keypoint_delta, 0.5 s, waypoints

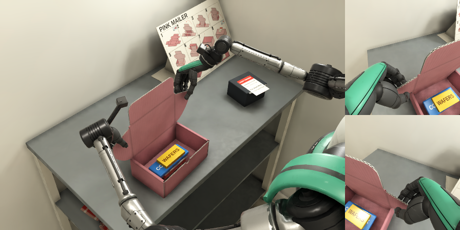R 39 790 979, -18 85 -49, -81 16 57, 15, tips 15 32 124, 21 63 125, 4 62 125, -13 63 122, -28 65 109. L -152 790 750, 48 84 25, 68 -17 -72, 15, tips 15 -33 125, 21 -63 125, 4 -62 125, -12 -63 122, -28 -65 109. Base. Camera 983, 0 67 74, 100 0 0

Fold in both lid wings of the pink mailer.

R506500497480502511507497495t500509500i500491500m500489500r500489500l500490500 L504500494488502519505497497t500491500i500509500m500503500r500510500l500511500 B500500500
